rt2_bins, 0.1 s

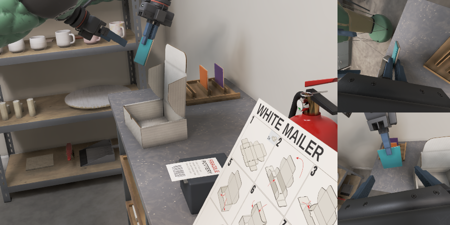R 685 140 1060, 74 26 -62, 33 -94 1, 110. L 794 186 1033, -43 -13 -89, 87 21 -45, 7. Base. Camera 601 -1273 1331, 16 92 -36, 98 -19 -7

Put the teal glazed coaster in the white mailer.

0 132 130 123 128 128 128 0 112 121 136 127 142 134 255 128 128 128
